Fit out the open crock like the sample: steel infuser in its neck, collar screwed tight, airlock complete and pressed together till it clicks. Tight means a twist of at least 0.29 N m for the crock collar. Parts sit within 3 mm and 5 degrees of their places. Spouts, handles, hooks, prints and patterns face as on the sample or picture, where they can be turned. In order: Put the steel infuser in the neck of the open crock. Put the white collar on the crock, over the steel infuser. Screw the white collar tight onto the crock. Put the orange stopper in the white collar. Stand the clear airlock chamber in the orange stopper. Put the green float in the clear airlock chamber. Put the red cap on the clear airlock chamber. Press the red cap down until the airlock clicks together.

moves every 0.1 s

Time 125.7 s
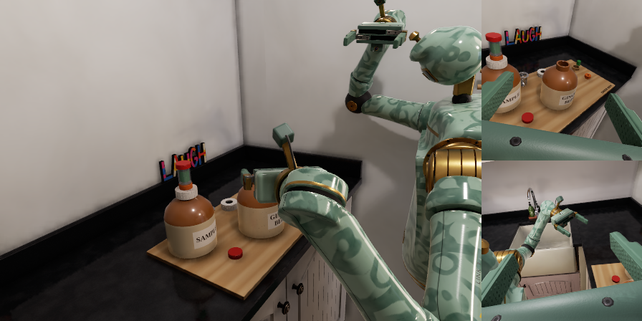C519 R580499464445522420417490555110e605549545 L514554394488519598599505511110e563601327

hold
B501503500
B504512500
R499500499 L499500499 B507524500
B511535500
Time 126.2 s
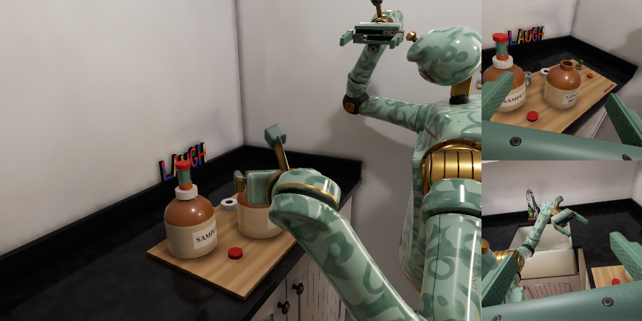C519 R575499460444522420417490555110e601549541 L509554389488519597599505511110e559601324

B514544500
B516551500
B517556500
B517558500
B517557500
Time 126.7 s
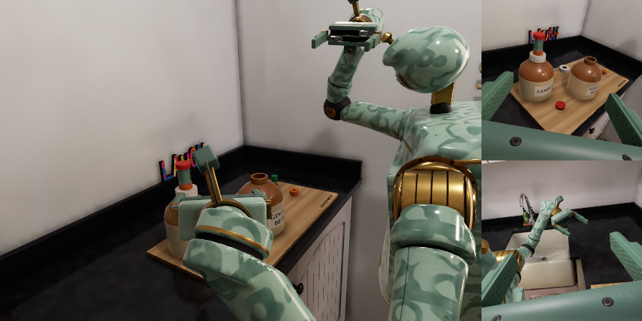C519 R551499438445522420417490555110e579549522 L486554368488519598599505511110e538601304

B517555500
B515549500
B512541500
B509531500
B506519500
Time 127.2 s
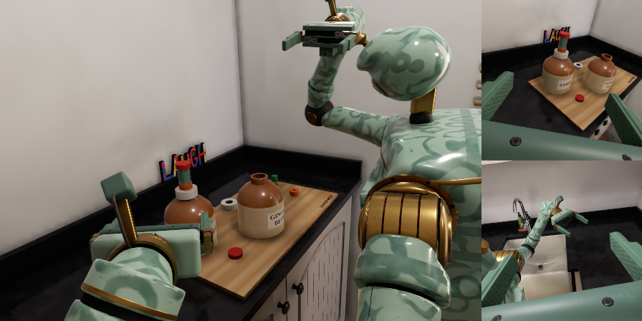C519 R534499423445522420417490555110e560549504 L469554352488519598599505511110e519601286

hold
hold
hold
hold
hold
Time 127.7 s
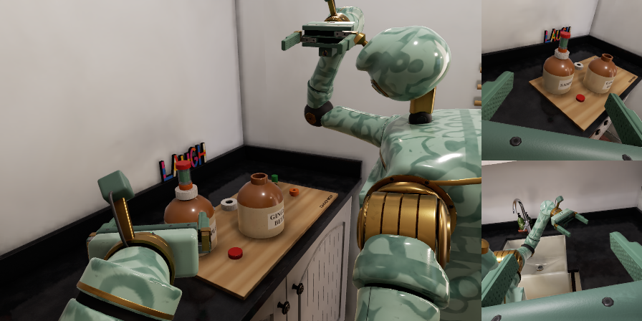C519 R534499422445522420417490555110e559549503 L468554352488519598599505511110e517601285

hold
hold
hold
hold
hold
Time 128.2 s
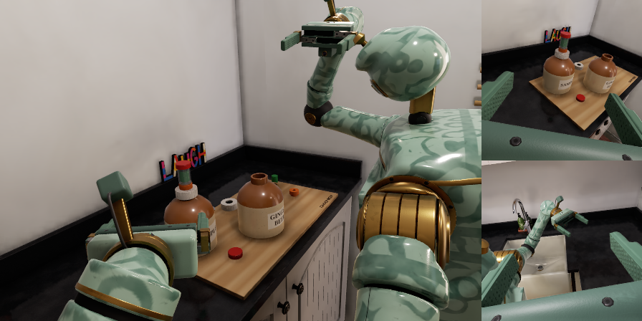C519 R534499422445522420417490555110e559549503 L468554352488519598599505511110e517601285

R495508504502501498462
R489517509503502497500
R482527515504502495500
R477535519506502494500
R474539521506503493500
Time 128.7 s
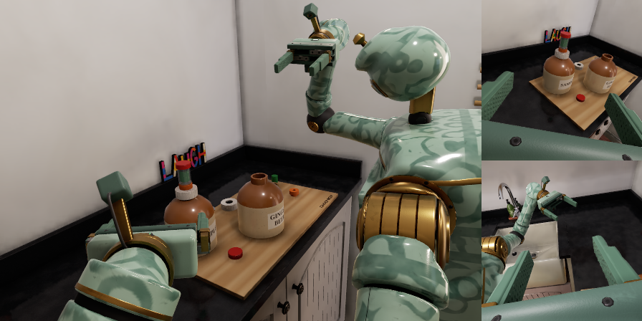C519 R525512429444533424418492557072e562555507 L468554352488519598599505511110e517601285

R473540522506503493500
R473540522506503494500e510521507
R473540522506503494500e509520505
R473541521506503494500
R472540521506503494500
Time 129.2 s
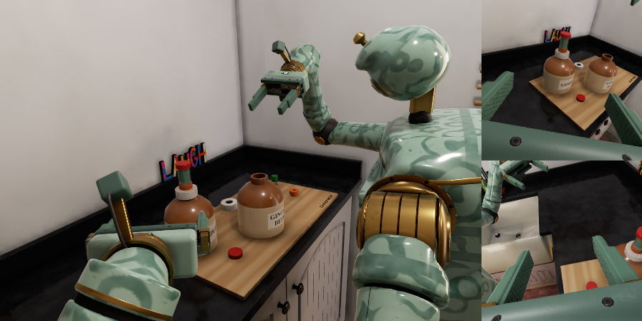C519 R509535441445547431420496560072e568567510 L468554352488519598599505511110e518601285

R473540522505503494500
R473540522505503494500
R473540521505503495500
R472540521505503495500
R473540522505503495500
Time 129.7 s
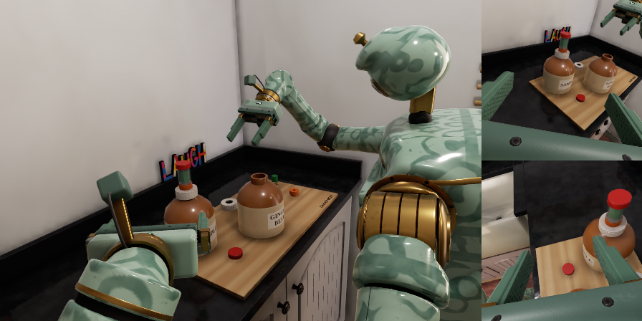C519 R494558453448559438423498564072e571573512 L468554352488519598599505511110e518601285

R473540522505503495500e497509497
R473540521505503495500
R473540521505503495500
R473540521505503495500
R473540521505503495500
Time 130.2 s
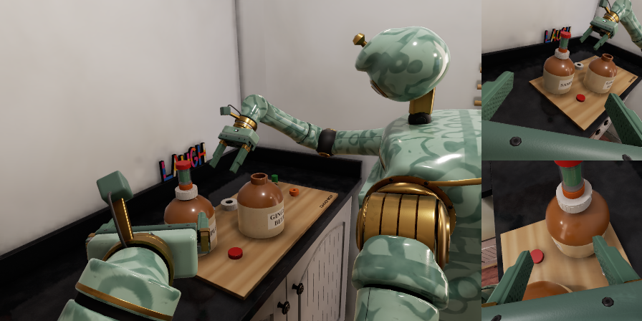C519 R479581465451569447426500567072e568576509 L468554352488519597599505511110e517601285

R473540520505503495500
R474540519505503495500
R475540519506503495500
R477539518506503495500
R484531513505503495500
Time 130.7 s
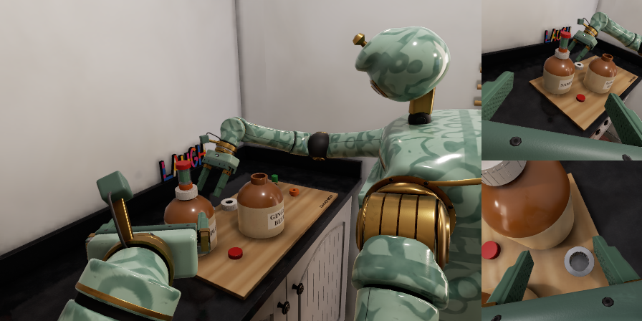C519 R467602475456578455429500570072e561577503 L468554352488519597599505511110e517601285

R491522507504502497500
R496511503
R499503501501501499500
hold
hold
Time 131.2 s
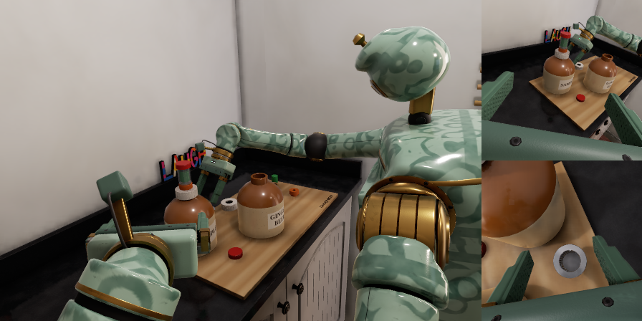C519 R465608477458581459430500572072e558577501 L468554352488519598599505511110e517601285

hold
hold
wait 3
R501505501
R501511502
R500516503
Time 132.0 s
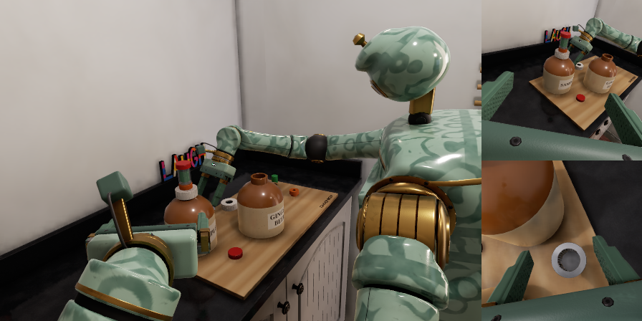C519 R465611477458581459430500572072e559578501 L468554352488519598599505511110e517601285

R500518503e502512496
R500517502
R500513501
R501508500
hold
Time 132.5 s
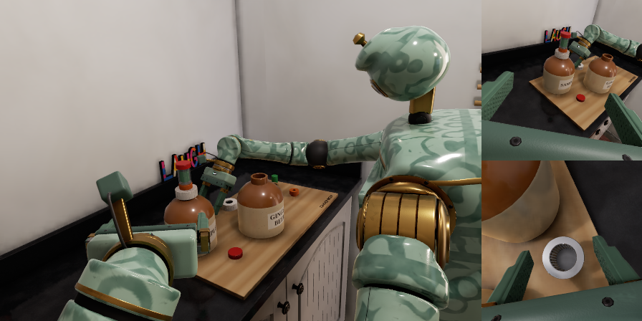C519 R465619478458581459430500572072e559583499 L468554352488519598599505511110e517601285

hold
hold
R500499500500500501474
hold
hold
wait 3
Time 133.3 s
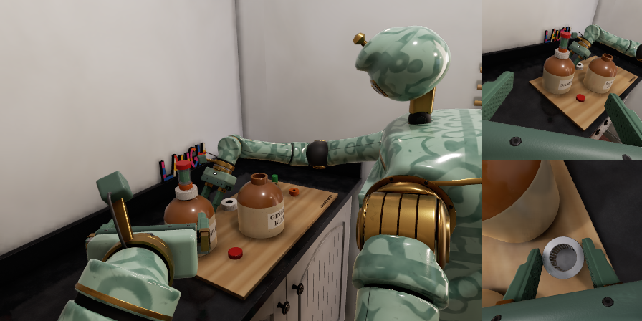C519 R465618478458581459430499572048e560583499 L468554352488519598599505511110e517601285

R502490501500501500500
R505479503500503500500
R511467506500505500500
R519461509500506499500
R525458512500507500500
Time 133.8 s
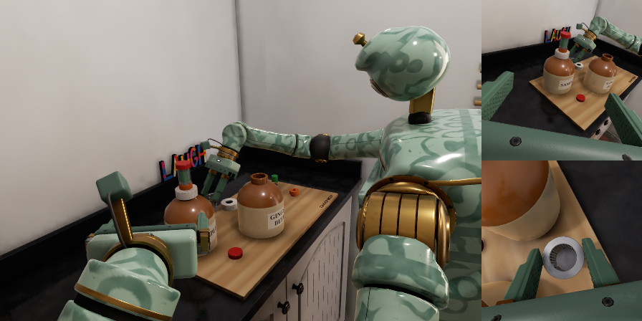C519 R468608480456581462434499575048e564578505 L468554352488519598599505511110e517601285

R528458512500507500500
R531459510500507500500
R533459508500508499500e523487517
R535462505500509499500
R537464503499509500500
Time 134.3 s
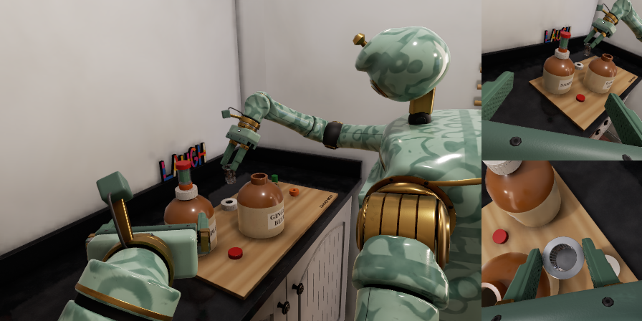C519 R486584486450581470448499585048e577571515 L468554352488519598599505511110e517601285

R540467500499509500500
R543470495500510499500
R544476489500511499500
R543482483500511500500
R540491477500510500500
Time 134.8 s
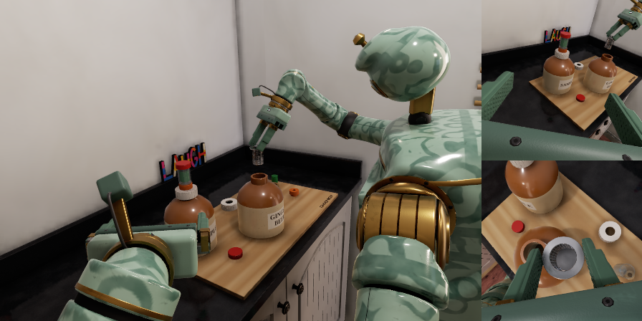C519 R508569482444581480465499594048e591565522 L468554352488519598599505511110e517601285

R534498473500509499500
R520504476500506499500
R508505482499503499500
R502504490
R500501496500500500500
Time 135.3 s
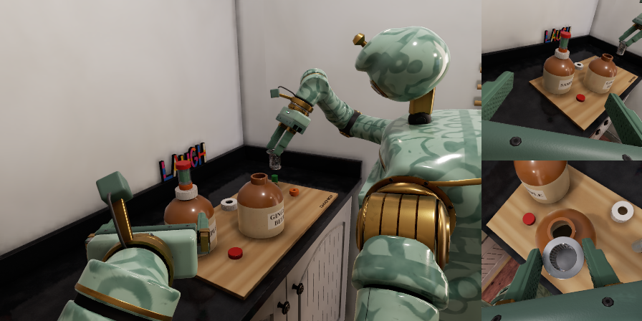C519 R518570471443581485475500597048e592564522 L468554352488519598599505511110e517601285

R500500499500500500500
hold
R499500500
R493500498501500497500
R485501495501500494500
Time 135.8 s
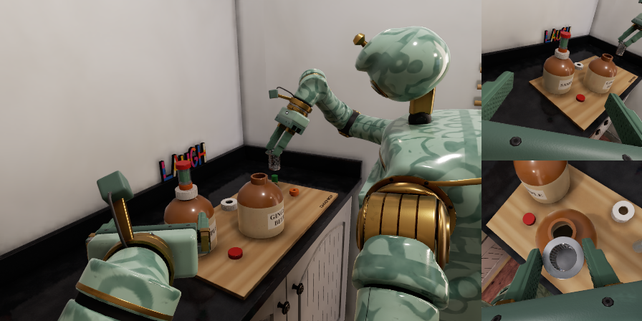C519 R516570471445582486475500597048e589563521 L468554352488519598599505511110e517601285

R477502492502500493500e470491490
R474504492502500492500e467491487
R478506493502500492500
R483508495502500494500
R490507498501500497500
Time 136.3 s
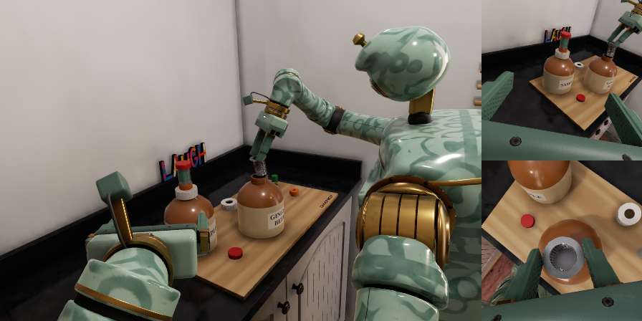C519 R504573467457590489475500597048e575559515 L468554352488519598599505511110e517601285

R495505499500500500500
R500505500499500504500
R503505501498500508500
R506508502497500511500
R506511501497500512500
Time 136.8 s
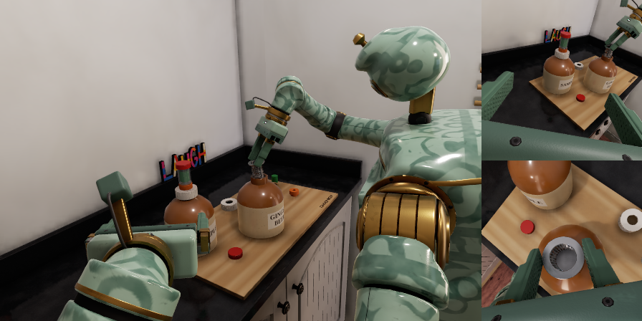C519 R504577467449585487475500597048e578565517 L468554352488519598599505511110e517601285

R504515501498500508500
R502517500
R500515500
R500510499
R501505500
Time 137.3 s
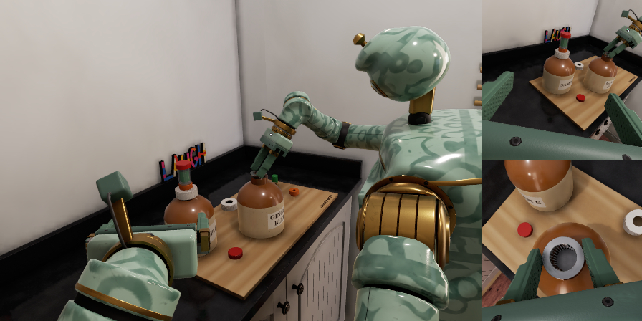C519 R505585467443581485475500597048e584574518 L468554352488519598599505511110e517601285

R501501500
hold
hold
R500499500500500500532
hold
hold
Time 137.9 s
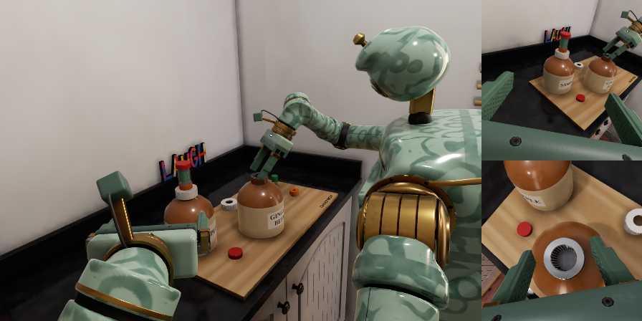C519 R505585467443581485475500597080e584574518 L468554352488519598599505511110e517601285

hold
hold
hold
R498493502
R493486506501499498500
R484484515503497495500
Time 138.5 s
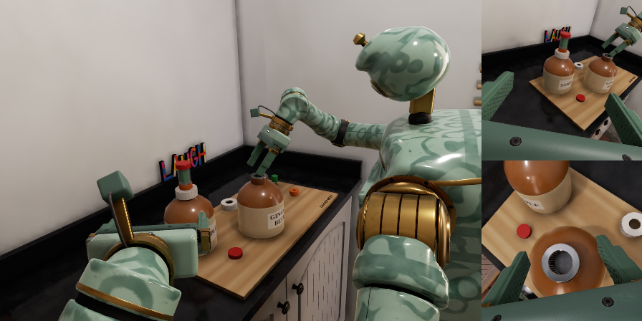C519 R503581469445583486474499596080e582571518 L468554352488519598599505511110e517601285

R475489523504496492500
R471499528504494490500
R471509532505493488500
R475520533506493488500
R479527533506493488500
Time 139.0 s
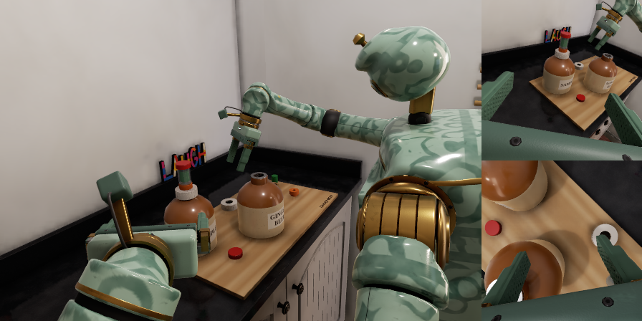C519 R488586486465593488462498592080e572561514 L468554352488519597599505511110e517601285

R483532530506493488500
R487536528506493488500
R490540527506493488500e480504485
R493542525506493488500e479508483
R495542522505493489500
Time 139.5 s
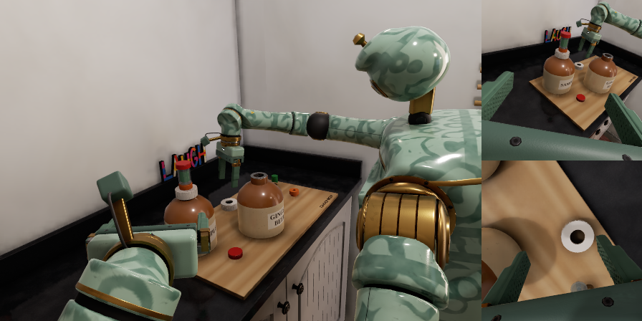C519 R482607501489599495449499586080e561561506 L468554352488519597599505511110e517601285

R498540518505494490500
R500533513505495493500
R500524508503497495500
R501513504502499497500
hold
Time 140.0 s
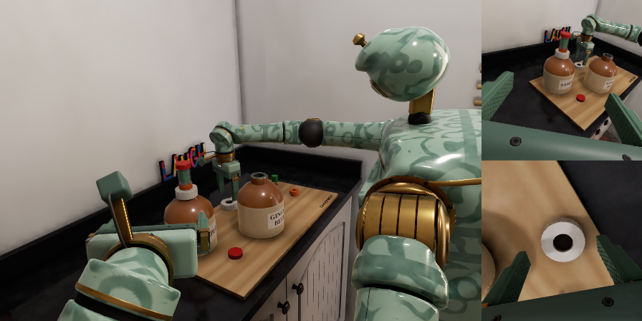C519 R482619506500600500444500583080e554564499 L468554352488519598599505511110e517601285

hold
hold
R501505500
R501511501
R501516501
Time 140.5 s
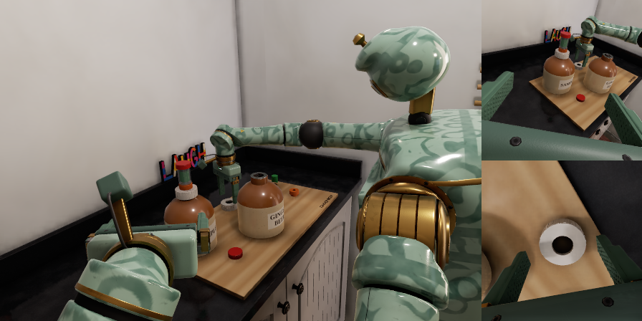C519 R482623506500600500444500583080e554565499 L468554352488519598599505511110e517601285

R500517501
R500516501
R500512500
R501508499
hold
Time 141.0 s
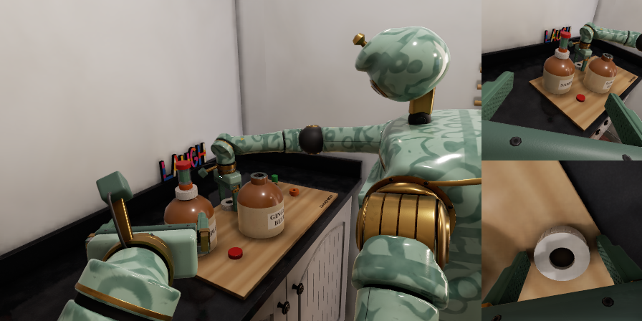C519 R482630507500600500444500583080e554570498 L468554352488519598599505511110e517601285

hold
hold
R500499500500500500460
R500499500500500500460
R501499500500500500460
R501499500500500500490
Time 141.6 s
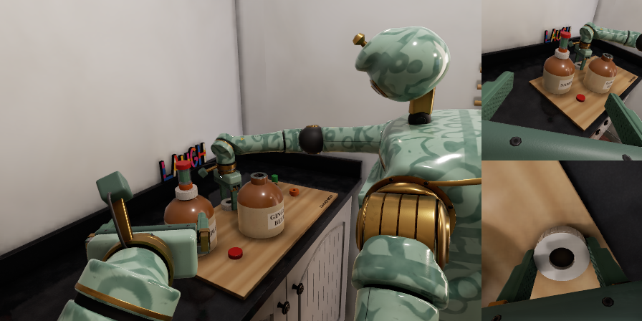C519 R482629507500600500444500583058e554570498 L468554352488519598599505511110e517601285

R500499500500500500490
R500500500500499500490
hold
hold
hold
hold
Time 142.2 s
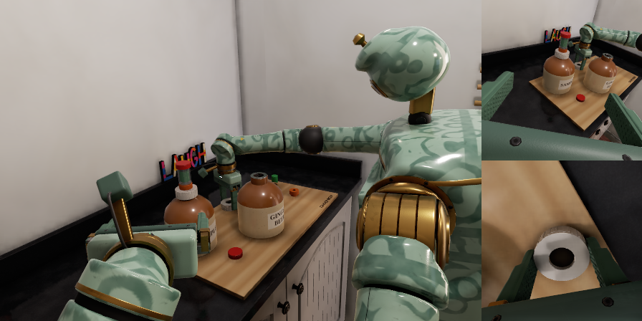C519 R482629507500600500443500582058e554570498 L468554352488519598599505511110e517601285

R501493499499499501500
R502486499498497501500
R505477497497493502500
R510470493495490503500
R515464490493487504500
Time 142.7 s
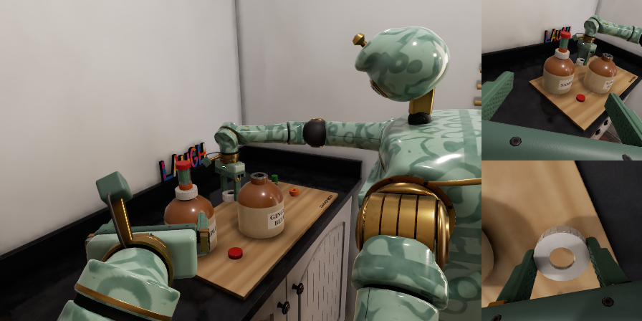C519 R485619505496600494434502575058e558565503 L468554352488519598599505511110e517601285

R520460487492484505500
R523459484492484505500
R525459482492484504500e525489517
R525460480492483504500e523490514
R526463479492483504500e520490512
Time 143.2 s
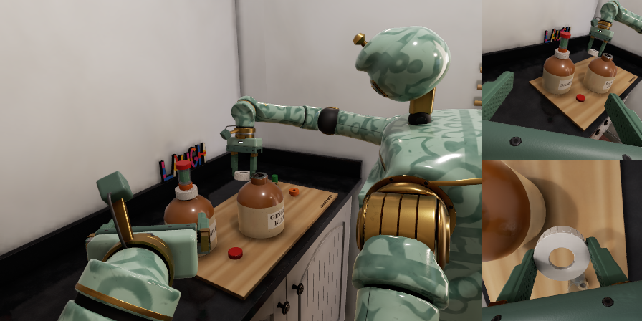C519 R496599496491598480416504554058e571559513 L468554352488519598599505511110e517601285

R526464477492484504500
R525466476492484504500
R523470474492484505500
R519476474493485504500
R512485478494488503500
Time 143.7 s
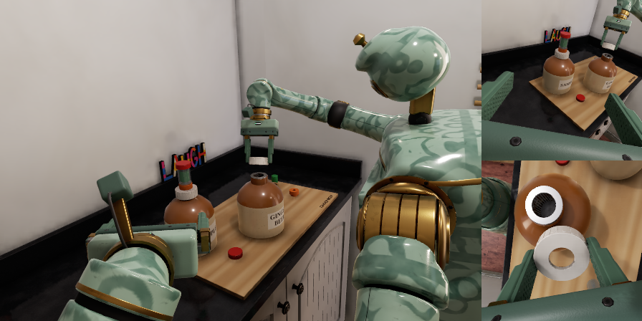C519 R509581482491593464403501524058e579555518 L468554352488519598599505511110e517601285

R505493483495491502500
R502498490
hold
hold
hold
R498501492
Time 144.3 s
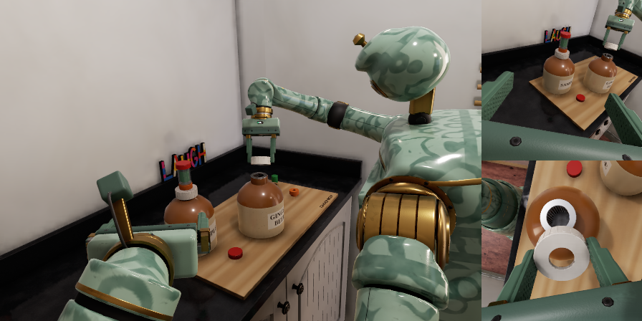C519 R510581479493591460402500519058e579555518 L468554352488519598599505511110e517601285

R497503483
R496506481
R496508483
R498507488
R499503492
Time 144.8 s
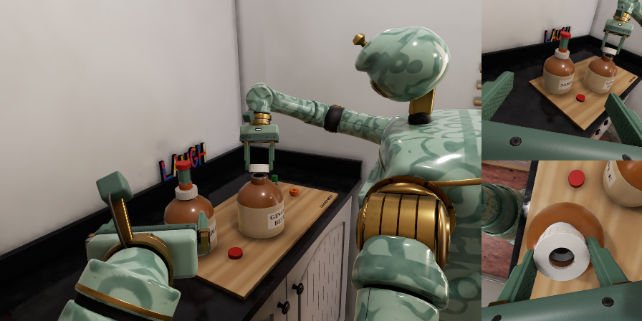C519 R508584470493591460402500519058e575558516 L468554352488519598599505511110e517601285

R500501494
R500501494
R500502496504499500500
R499503496507499499500
R499502495511500498500
